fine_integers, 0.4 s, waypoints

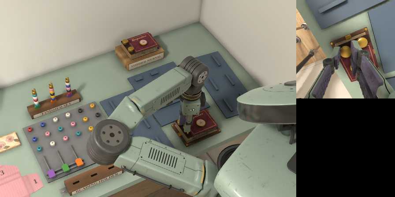R 520 -187 73, 1 0 -100, 71 -71 0, 20. Base. Camera -27 692 1328, 42 -52 -74, -76 -64 2
52039,-18714,7345,28990,12056,105,1979,0,0,0

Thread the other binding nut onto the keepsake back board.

51062,-18374,6930,28157,14088,65,1482,-7,17,1
